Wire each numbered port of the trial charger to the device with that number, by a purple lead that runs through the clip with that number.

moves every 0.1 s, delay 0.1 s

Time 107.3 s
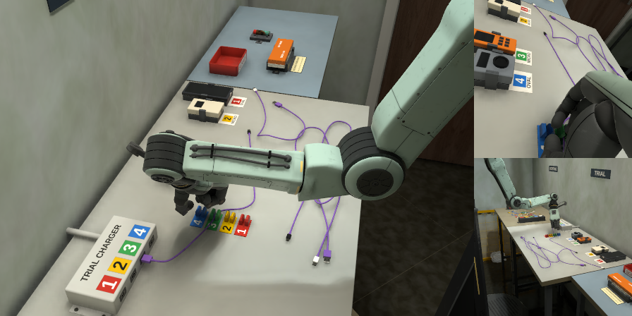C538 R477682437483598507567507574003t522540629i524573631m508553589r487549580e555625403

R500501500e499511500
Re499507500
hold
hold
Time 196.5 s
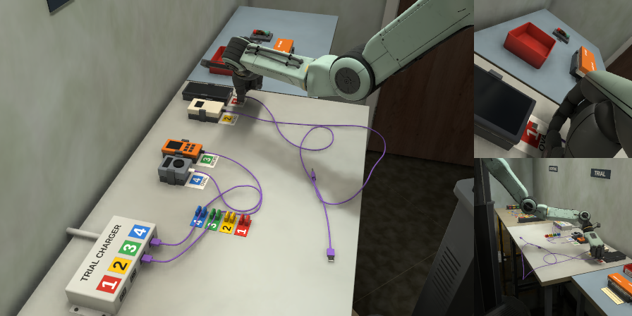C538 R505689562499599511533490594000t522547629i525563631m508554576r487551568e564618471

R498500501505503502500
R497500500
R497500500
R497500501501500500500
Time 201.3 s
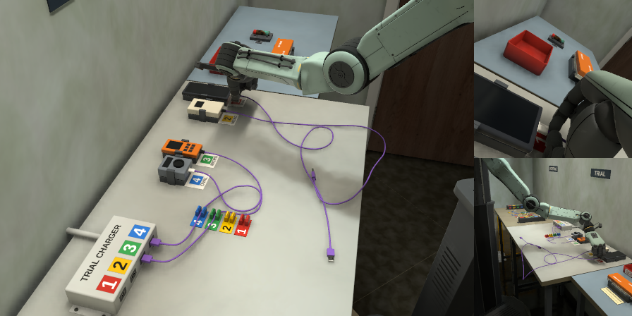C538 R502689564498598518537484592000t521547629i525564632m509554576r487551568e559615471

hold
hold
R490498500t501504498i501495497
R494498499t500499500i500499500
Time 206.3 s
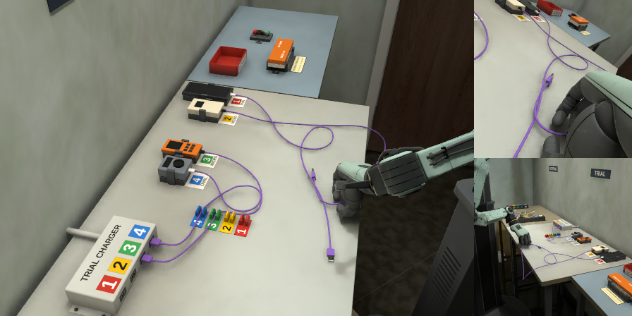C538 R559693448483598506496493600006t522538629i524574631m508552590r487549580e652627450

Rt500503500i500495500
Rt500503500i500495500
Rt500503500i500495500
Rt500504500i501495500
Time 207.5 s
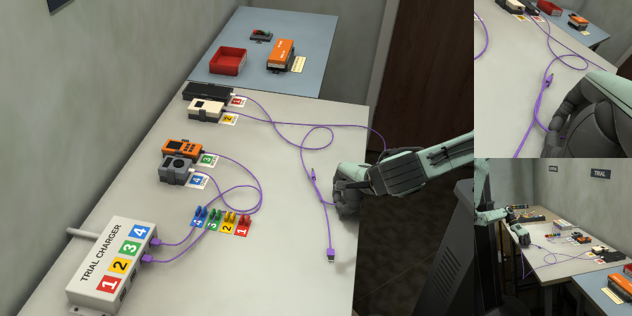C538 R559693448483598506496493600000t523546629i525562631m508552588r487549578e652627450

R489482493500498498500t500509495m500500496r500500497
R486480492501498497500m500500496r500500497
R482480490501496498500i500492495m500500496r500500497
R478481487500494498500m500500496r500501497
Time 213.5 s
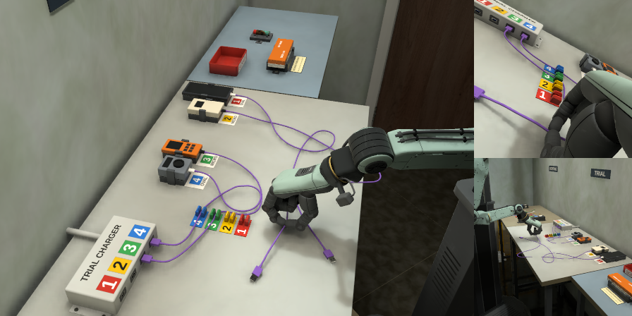C538 R526689428489599491410494543000t523547629i525562630m508554576r487552568e647631435

R500508504
hold
R500500500
hold
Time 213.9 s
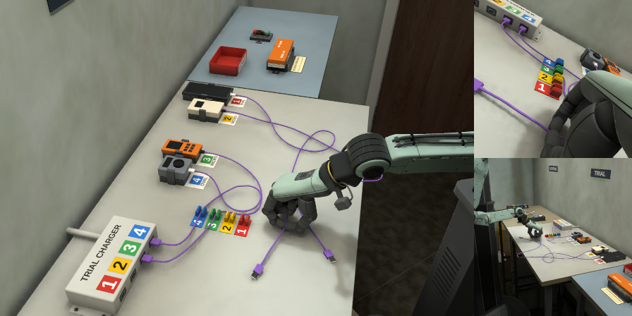C538 R526693430489599491410494544000t523547629i525562630m508554576r487552568e647631434

hold
Rt499503497i500499498m500500502r500499502
Rt499492500i499511500m500499505r500499506
Rt499485501i498518500m500497510r500496509
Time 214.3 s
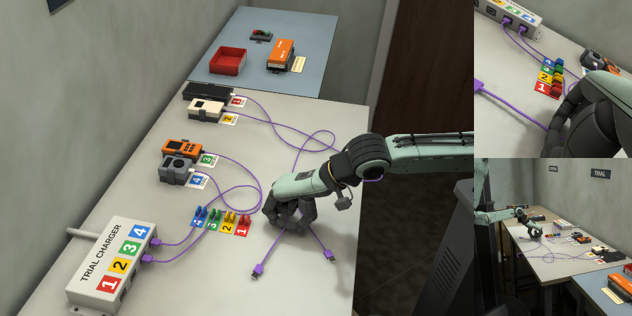C538 R526693430489599491410494544000t523546629i525563630m508554577r487551569e647631434

Rt500484502i498517500m500499510r500497508
Rt500491501i499509500m500501508r500499506
Rt500498499m500501504
hold
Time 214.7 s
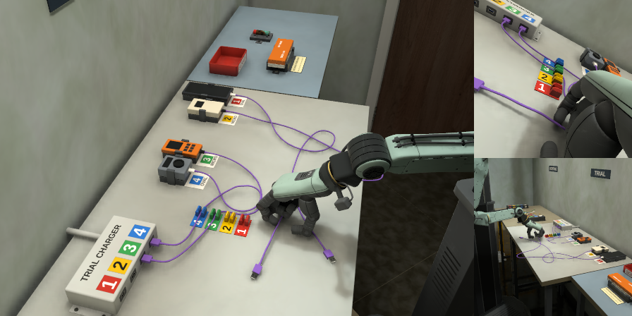C538 R526693430489599491410494544017t523531630i523581630m508553589r487548579e647631434

hold
hold
hold
hold
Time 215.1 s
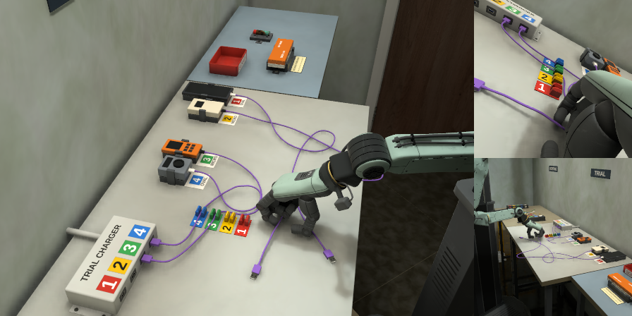C538 R526693430489599491410494544016t522532629i523581630m508553589r487549580e647631434

hold
hold
R496500499
R492500497
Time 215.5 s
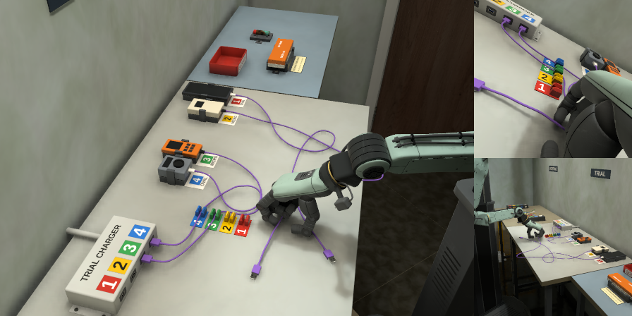C538 R526693430489599491410494544016t522532629i523581630m508553589r487549580e647631434

R490500496
R489499495
R490496493
R491493491
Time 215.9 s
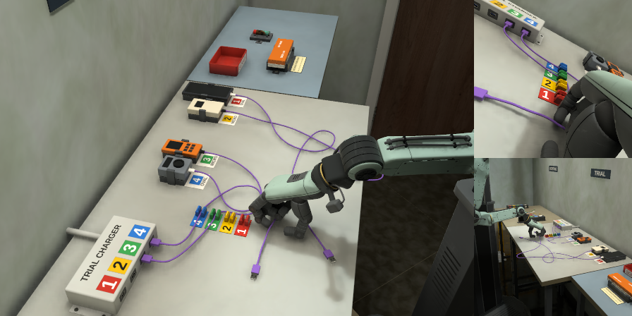C538 R522692428489599491410494544016t522532629i523581630m508553589r487549580e643632434

R490489489
R490485487
R490481482502500500500
R490481476503501499500
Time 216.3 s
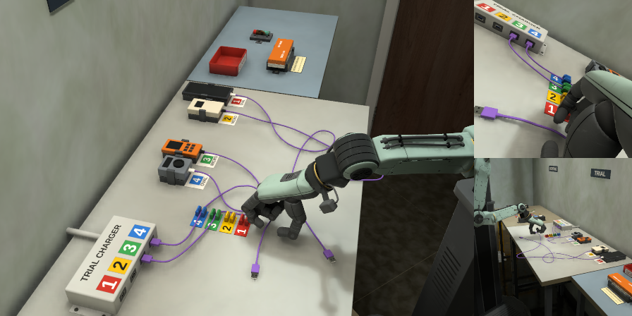C538 R517687423489599492410493544016t522532629i523581630m508553589r487549580e638634436

R488488469504502498500
R487497464506502497500
R489505470505502497500
R494511483503501498500
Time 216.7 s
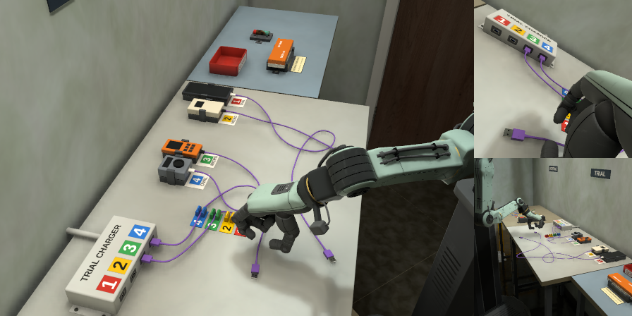C538 R512683409491600500411492546016t522532629i523581630m508553589r487549580e625637438

R498510493
hold
R500501501
hold
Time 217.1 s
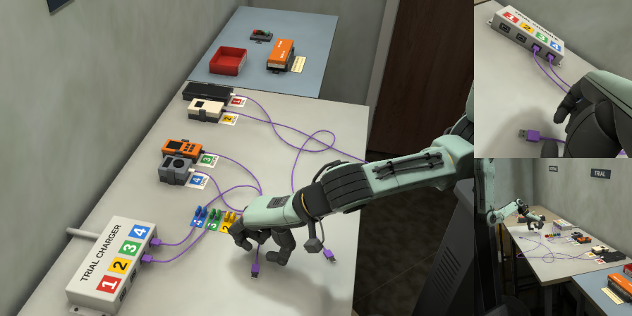C538 R511686406492600501412493546016t522532629i523581630m508553589r487549580e620637436

hold
hold
R499504501500494500500t500502500i500498500
R497509501500488500500t500505500i500495500
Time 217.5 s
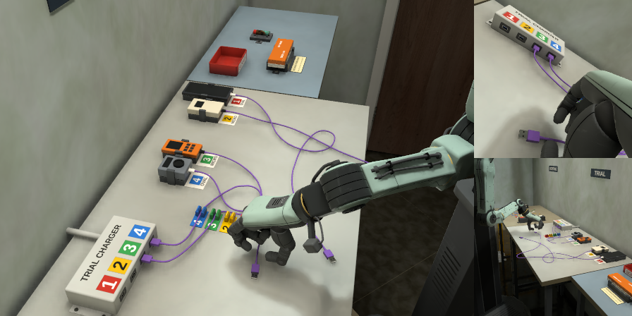C538 R511687406493600501411493545016t522532629i523581630m508553589r487549580e620637436

R497512502501487500500
R497512502501489500500i501495500
R498511500500494500500
R499509500500498500500t500501500
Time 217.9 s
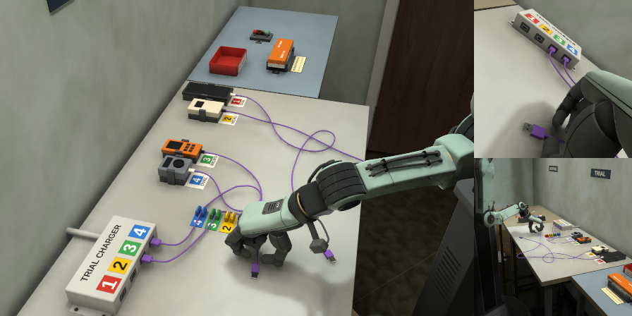C538 R510692407493600501404493529008t523537629i524575630m508553589r487549580e623637436

R500505500t500502500
Rt500498500
Rt500500499i500497499m500500499r500500499
Rt499500500i500499500m499500500r500499500
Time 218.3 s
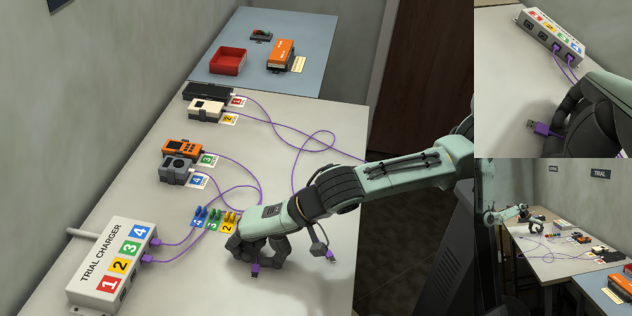C538 R509694407493600501404493528007t522537629i524574630m508553589r487549580e623637436

Rt500504500i500499501r500499500
Rt500504500i500496501m500500501r500500501
Rt500504500
Rt500503500i501495500
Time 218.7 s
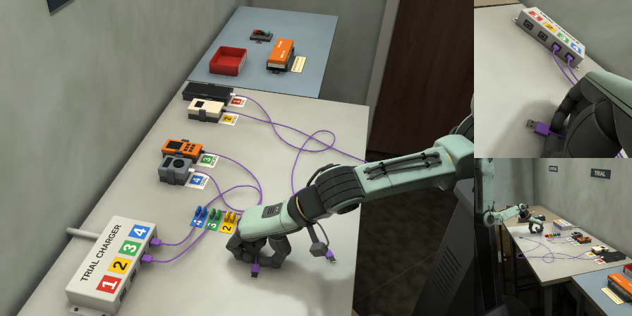C538 R509694407493600501404493528002t522540629i524571631m508552589r487548580e623637436

Rt500503500i501495500
Rt500503500i501495500
Rt500499500i500499500
Rt500503498i500497498m500500499r500500498
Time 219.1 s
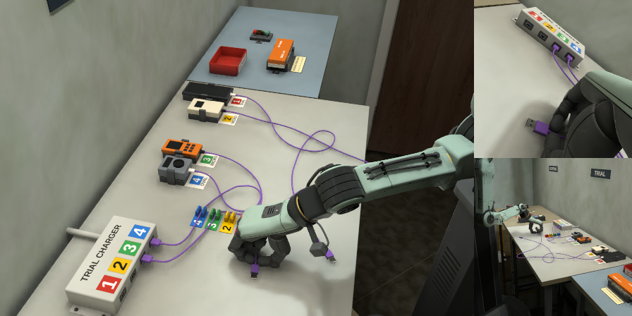C538 R509694407493600501404493528000t522543629i525565631m508552590r487548580e623637436

R500501500t501505498i501495497m500499496r500500496
R500502500t501506498
R500502500t500503499i500497499m500500496r500500496
Rm500500496r500500497
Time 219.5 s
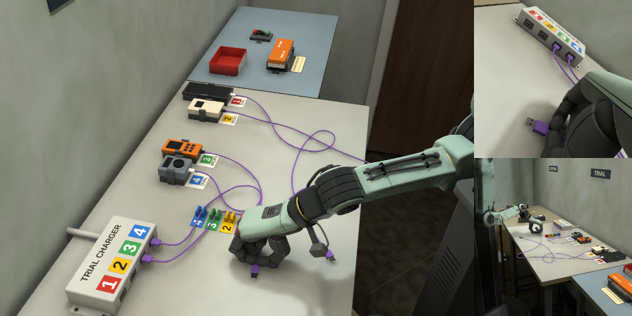C538 R510694407493600501404493528000t523545628i526563630m508552586r487548577e623637436

Rm500500496r500500497
Rm500500496r500500497
Rm500500497r500501497
R500498500m500501497
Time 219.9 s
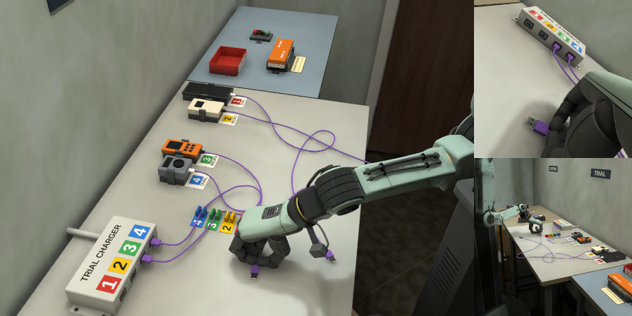C538 R510694407493600501404493528000t522545628i525563630m508552581r487548572e623637436

R500489500r500502498
R500480500
R500478500
R500480500
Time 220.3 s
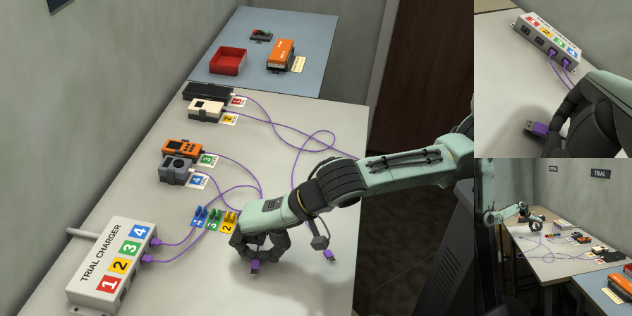C538 R510689407493600501404493528000t522545628i525563630m508553579r487551570e623637436

R500488500
hold
hold
R500499500
hold
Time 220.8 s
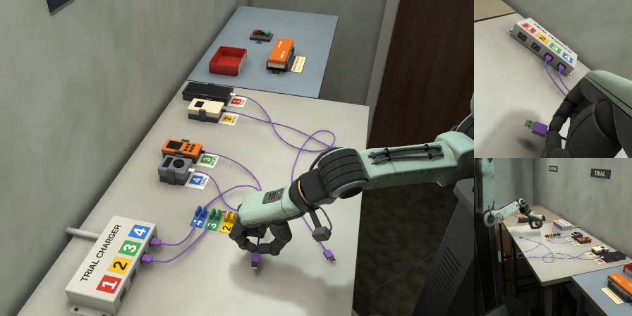C538 R510684407493600501404493528000t522545628i525563630m508553579r487551570e623637436

Re500505500
Re499511499
R499499500e498514499
Re498516499
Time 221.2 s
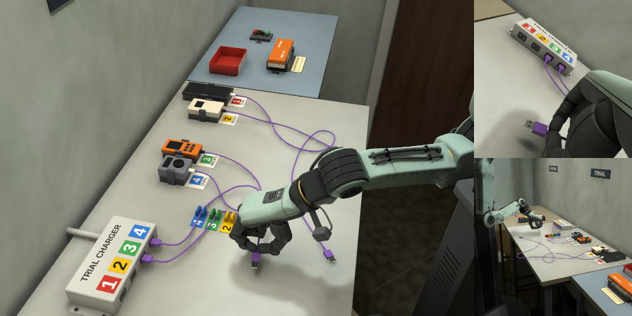C538 R510684407493600501404493528000t522545628i525563630m508553579r487551570e622639436

Re497518499
Re497520499
Re496520498
Re496520498
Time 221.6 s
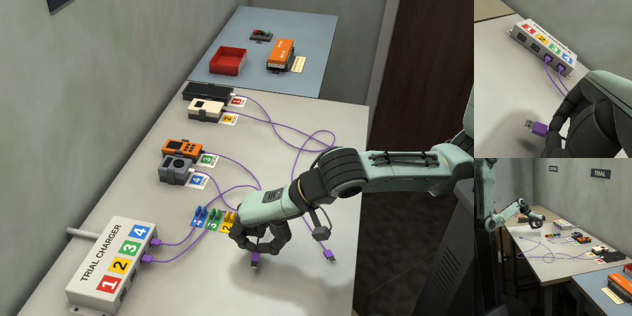C538 R509684407493600501404493528000t522545628i525563630m508553579r487551570e621647436

Re495520498
R500500500e495519498
R500500500e495516498
Re496513498
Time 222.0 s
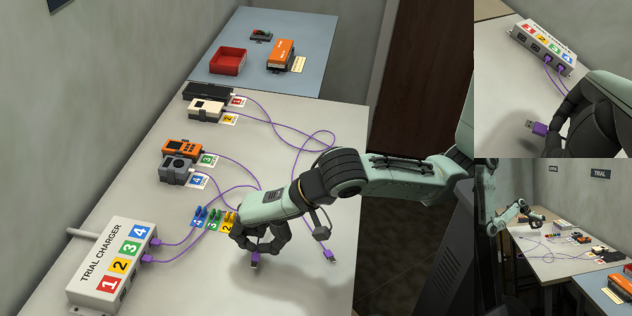C538 R509684407493600501404493528000t522545628i525563630m508553579r487551570e619656435

R500501500e497510498
Re498507499
hold
hold
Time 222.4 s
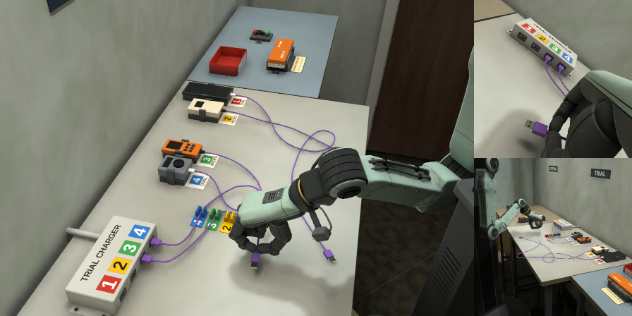C538 R509684407493600501404493528000t522545628i525563630m508553579r487551570e618660434

R500500500
hold
R500500502 B499500500
R500500503 B498500500
R499500503 B497500501
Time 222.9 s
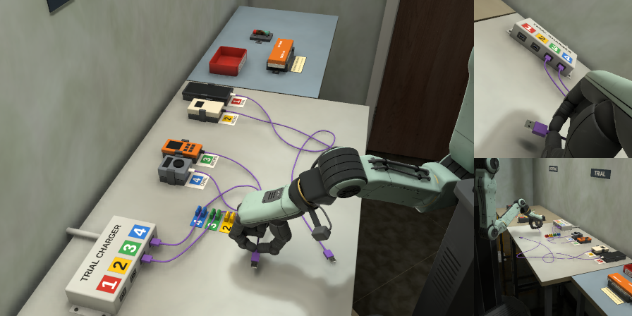C538 R509684407493600501404493528000t522545628i525563630m508553579r487551570e618660434

R499500503 B496500501
R499500505 B495500501
R499500506 B494500501
R499501507 B493500502
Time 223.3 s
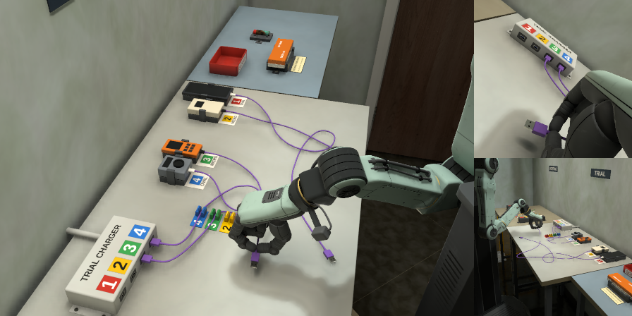C538 R509684407493600501404493528000t522545628i525563630m508553579r487551570e618660432

R499501508 B493500502
R498500509 B492500502
R498499510 B491500502
R498500511500501500500 B490500502
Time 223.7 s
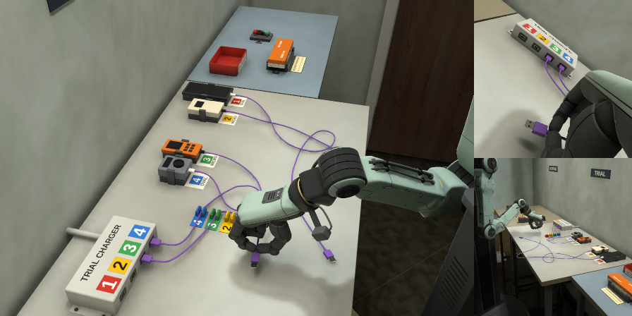C538 R509684407493600501404493527000t522545628i525563630m508553579r487551570e620660429

R498500512 B489500502
R498500513 B488500502
R497500513 B487500502
R497500514 B487500503
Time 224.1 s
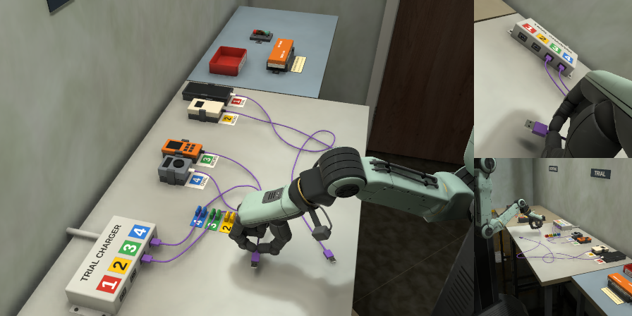C538 R509684407493600501404493527000t522545628i525563630m508553579r487551570e621660423

R497500515 B487500503
R497500515500501500500 B486500503
R497500516 B485500503
R497500516 B485500503
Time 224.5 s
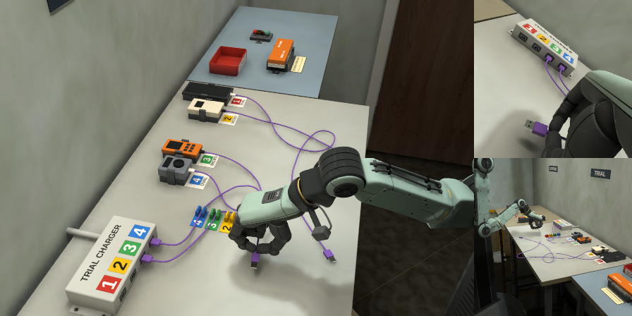C538 R509684407493600500404493527000t522545628i525563630m508553579r487551570e623660417

R497500517501501501500 B485500503
R496500518 B484500503
R497500518500501500500 B483500503
R497500518 B483500503
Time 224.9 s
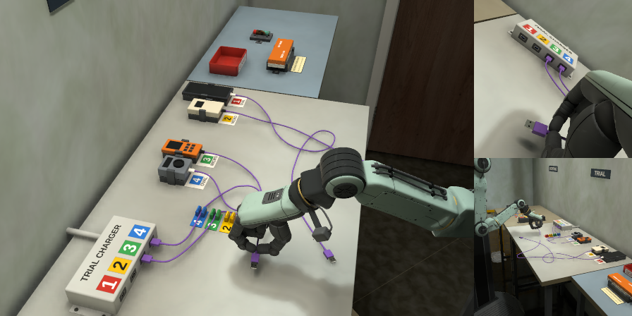C538 R509684407493600501404493527000t522545628i525563630m508553579r487551570e624660409

R496500518 B484500504
R496500518 B484500504
R496500519501501500500 B483500503
R497499519 B483500503
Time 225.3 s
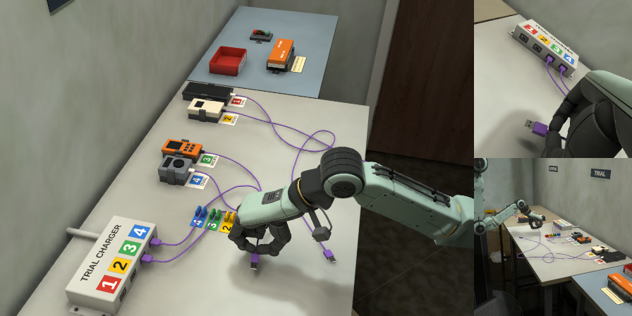C538 R509684406493600501404493527000t522545628i525563630m508553579r487551570e624660401

R497499519500501500500 B483500503
R496500519500501500500 B483500504
R496500519m500500501r500500501 B483500504
R497500518 B483500503
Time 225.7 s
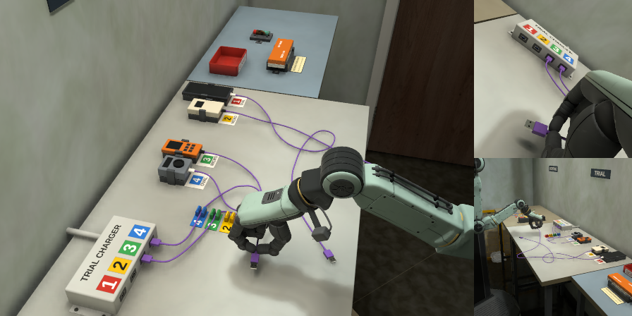C538 R509684406493600501404493527000t522545628i525563630m508553579r487551570e623660393

R497500518501501500500 B484500503
R497500518 B484500503
R496500518500501500500m500500499r500500499 B484500503
R496500517 B484500503
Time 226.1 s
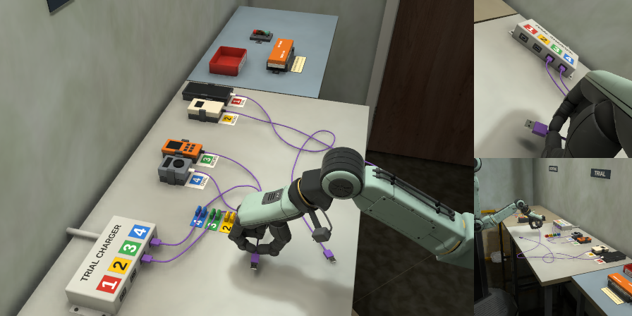C538 R509684407493600501404493527000t522545628i525563630m508553579r487551571e622661386

R497500516500501500500 B485500503
R497499516 B486500503
R497499516 B486500503
R498500516 B487500503
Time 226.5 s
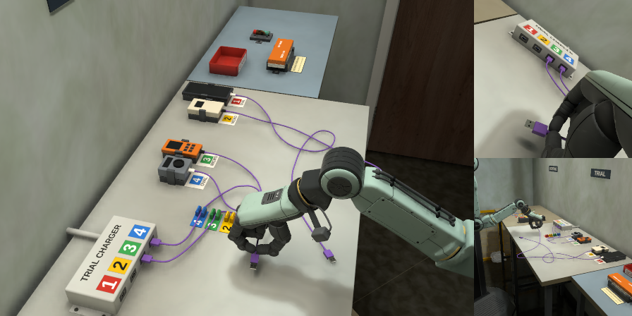C538 R509684406493600501404493527000t522545628i525563630m508553578r487551570e620661380

R498501514500501500500 B487500502
R498500513 B488500502
R498499513 B489500502
R498500512 B490500502
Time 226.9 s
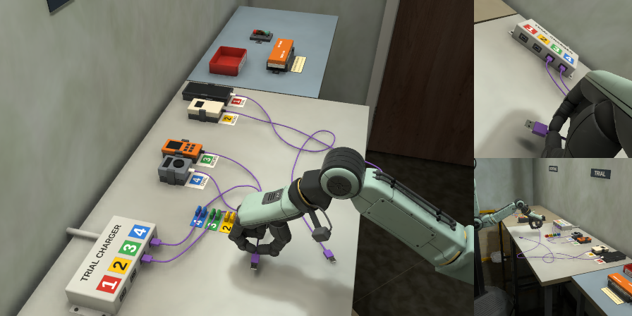C538 R509684406493600501404493527000t522545628i525563630m508553578r487551570e619661375

R498501511500501500500 B490500502
R498500510 B491500502
R498499509 B492500502
R498499509 B493500501
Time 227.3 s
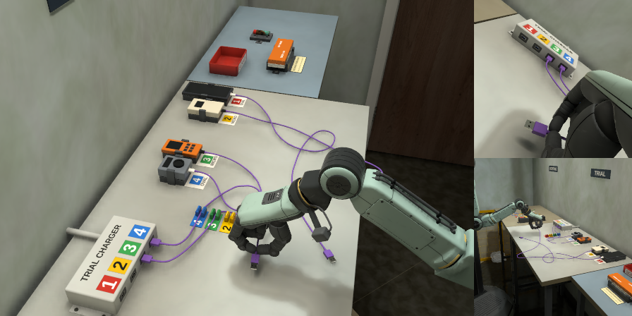C538 R509684406493600501404493527000t522545628i525563630m508553578r487551570e618661372

R499500508 B493500501
R499501506 B494500501
R500500505 B495500501
R500499504
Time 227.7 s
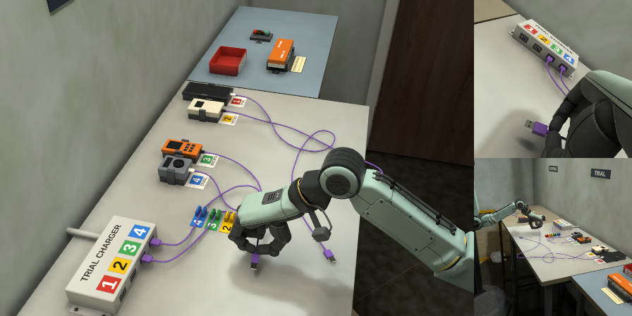C538 R509684406493600500404493527000t522545628i525563630m508553578r487551570e617660370

R500500504500501500500 B498500500
hold
R500500502
R500499502 B499500501
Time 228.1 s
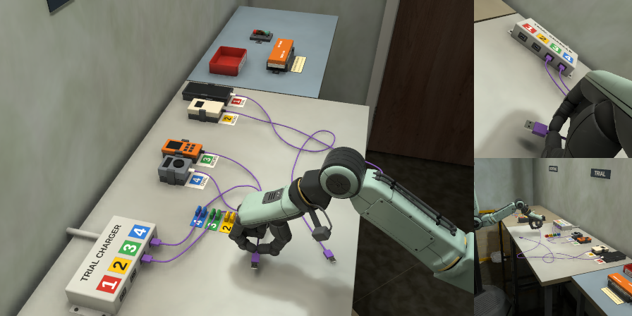C538 R509684407493600501404493528000t522545628i525563630m508553578r487551570e617660369

R501500502 B499500502
R501500502500501500500 B500500504
R501500502 B501500506
R501500503 B500500508
